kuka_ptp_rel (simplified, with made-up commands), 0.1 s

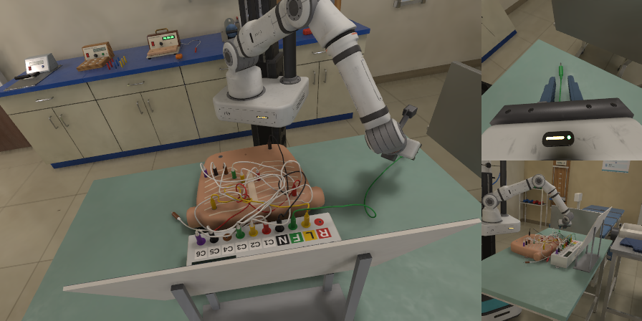R joints -58 58 84 56 66 43, 230 587 842, -72 28 -63, 37 93 -1, 24. Torso joints 499. Base. Camera 992 486 1374, -67 -41 -62, -42 90 -14

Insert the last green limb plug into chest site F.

PTP_REL {A1 0.02, A2 0.06, A3 -0.02, A4 -0.01, A5 -0.01, A6 -0.03}
